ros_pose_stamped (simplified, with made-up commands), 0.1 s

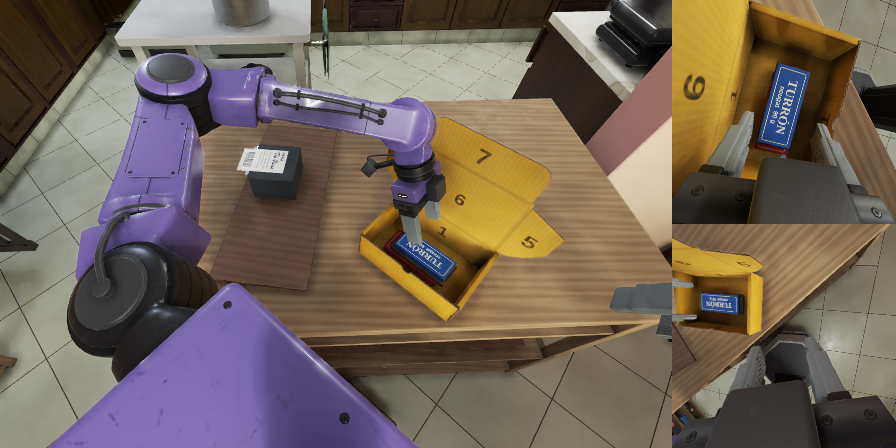R 416 -159 1107, 25 25 -94, 20 -96 -20, 46. L 473 126 947, -3 -40 -92, -100 -3 5, 65. Base. Head 40 56. Camera 105 43 1452, 43 36 -83, 64 -77 0
right_pose: {position: {x: 0.4158, y: -0.1585, z: 1.1067}, orientation: {x: -0.980, y: -0.086, z: -0.135, w: 0.114}}
right_gripper: {position: 0.0464}
left_pose: {position: {x: 0.4734, y: 0.1255, z: 0.9473}, orientation: {x: 0.707, y: -0.677, z: 0.130, w: 0.157}}
left_gripper: {position: 0.0654}
base: {forward: 0.0000, left: 0.0000, turn_left: 0.000}
head: {pan: 0.693, tilt: 0.981}

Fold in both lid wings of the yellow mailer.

right_pose: {position: {x: 0.4454, y: -0.1521, z: 1.0587}, orientation: {x: -0.955, y: -0.149, z: -0.164, w: 0.196}}
right_gripper: {position: 0.0767}
left_pose: {position: {x: 0.4788, y: 0.1847, z: 0.9630}, orientation: {x: 0.754, y: -0.602, z: 0.147, w: 0.217}}
left_gripper: {position: 0.0721}
